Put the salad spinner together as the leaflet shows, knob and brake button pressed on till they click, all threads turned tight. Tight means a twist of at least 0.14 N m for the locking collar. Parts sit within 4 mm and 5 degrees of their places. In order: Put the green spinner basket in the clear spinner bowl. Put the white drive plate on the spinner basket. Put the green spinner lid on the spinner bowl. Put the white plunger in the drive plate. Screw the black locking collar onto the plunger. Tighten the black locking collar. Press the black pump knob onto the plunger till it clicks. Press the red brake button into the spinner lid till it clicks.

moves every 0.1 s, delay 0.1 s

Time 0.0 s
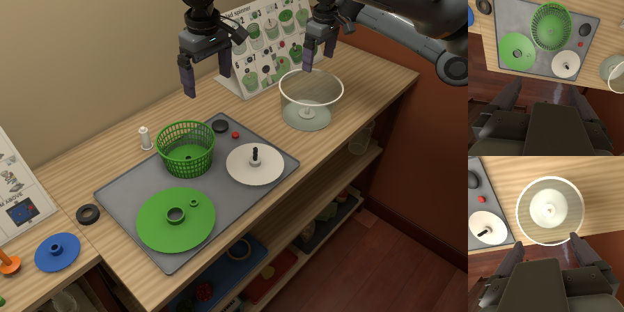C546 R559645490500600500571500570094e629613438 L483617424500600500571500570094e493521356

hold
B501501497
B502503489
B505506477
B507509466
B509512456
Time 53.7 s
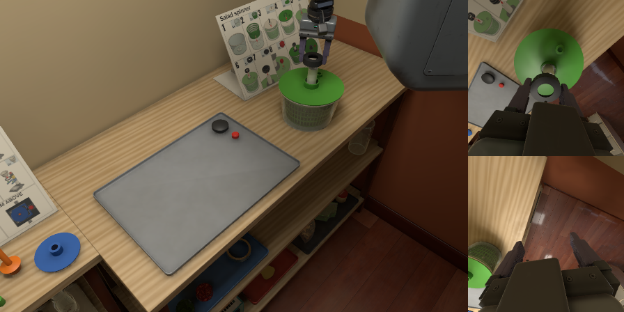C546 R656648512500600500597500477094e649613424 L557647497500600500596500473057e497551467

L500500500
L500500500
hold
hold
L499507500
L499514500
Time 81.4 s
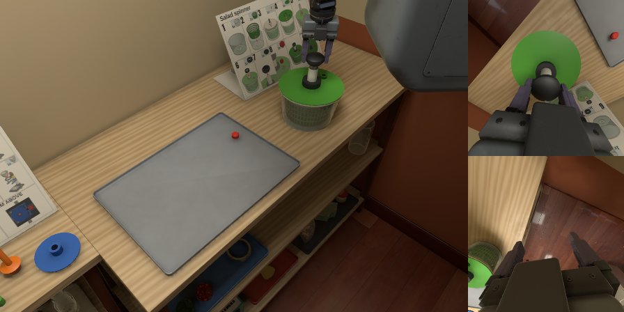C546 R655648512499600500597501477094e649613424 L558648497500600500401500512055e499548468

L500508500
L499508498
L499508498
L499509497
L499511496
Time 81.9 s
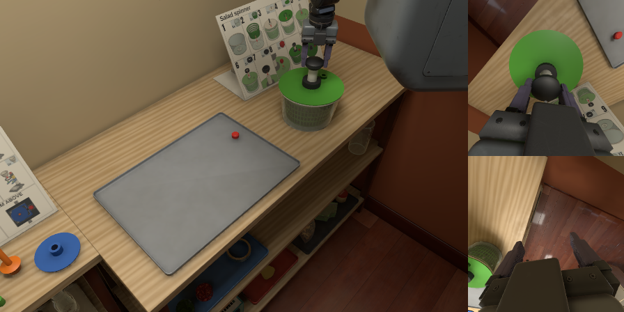C546 R655648512499600500597501477094e649613424 L558651497500600500401500512055e500550468

L499512496
hold
hold
L499506498
L500502500499500500510
L500501500499500500509
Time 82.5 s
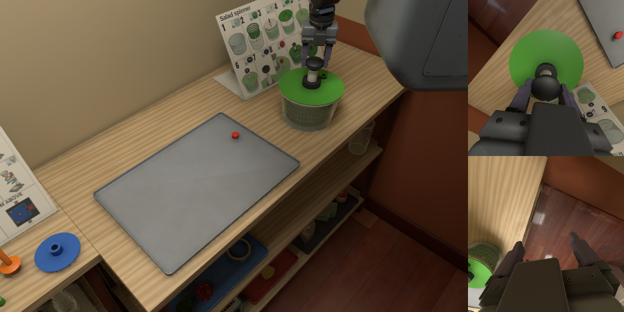C546 R655648512499600500597501477094e649614424 L558652497500600501401500512055e500550468

hold
hold
hold
hold
hold
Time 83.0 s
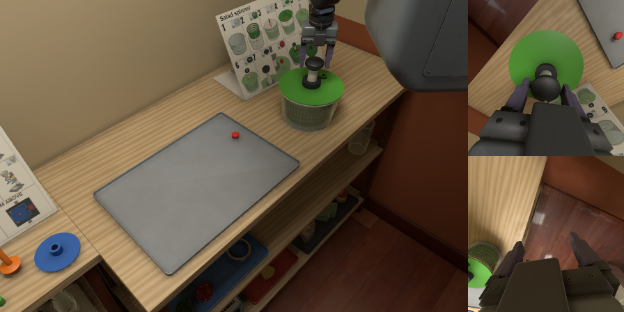C546 R655648512499600500597501477094e649614424 L558652497500600500401500512064e500550468

hold
L500489500
L498478499
L489471497500503500500
L478472491500506500475
L461485484500508500500
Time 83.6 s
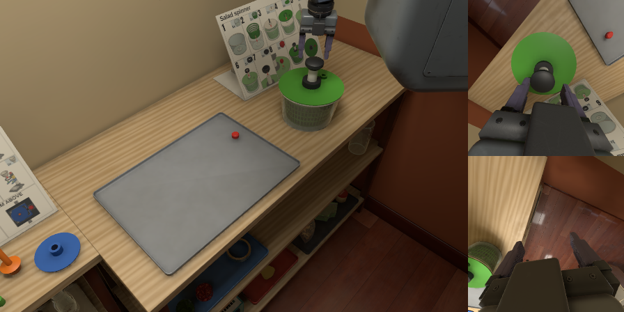C546 R656648512499600500597501477094e649613424 L555642496500600500401500516064e496546467

L449503479500510500500e455492476
L446519477500510500500
L449528479500510500500
L452537479499510500500
L455541481500510500500
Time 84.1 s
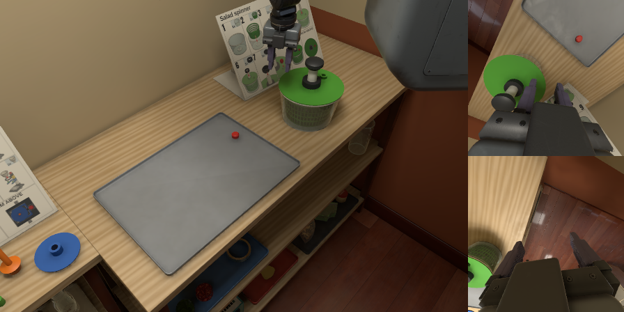C546 R655648512499600500597501477094e649613424 L528649485500600500406500534039e474544455

L458544483500510500500
L461546484500510500500
L464548485500510500500
L468546486500509500500e495515490
L476536490501507500500e499512495
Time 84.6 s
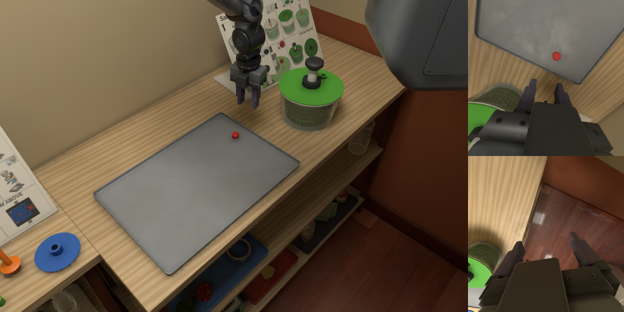C546 R655648512499600500597501477094e649613424 L506674476500600499414500551039e464553443

L485523494501505500500
L493511497
L498503500
L500500501
hold
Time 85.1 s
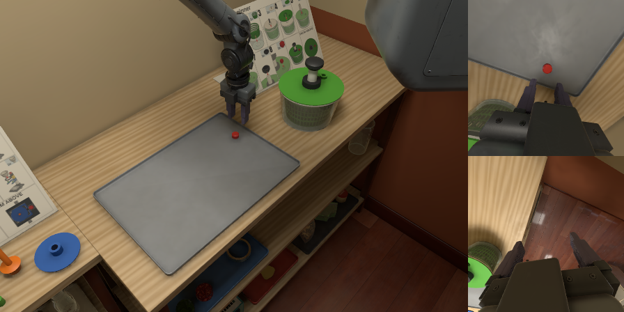C546 R655648512499600500597501477094e649613424 L500683474500600500417500556039e463557441

hold
L497506496
L494514492
L494524490
L495530493500500500473
L497525496
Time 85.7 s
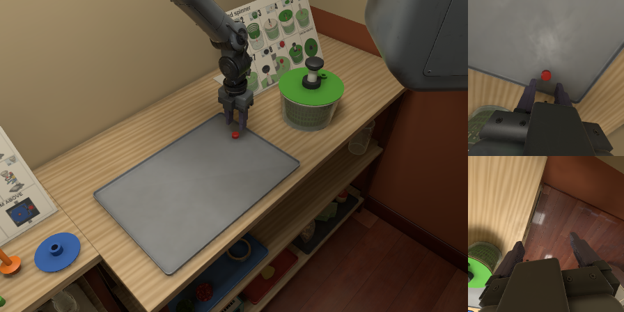C546 R655648512499600500597501477094e649613424 L498689471500600500417500556039e464560441

L499516498
L500507500
L500502500
hold
hold
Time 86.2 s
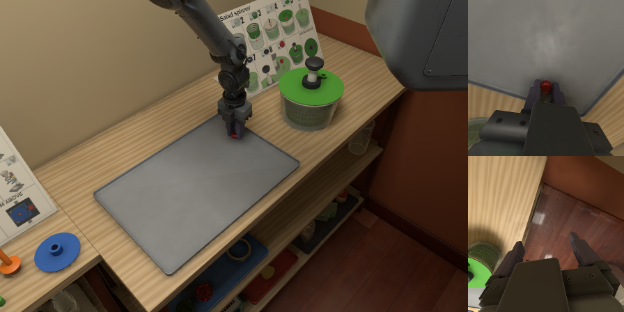C546 R655648512500600500597500477094e649613424 L497697470500600500417500556023e467565441

L500500500
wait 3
L501490500
L503479502
L512467507500501500500
L523459512500502500500
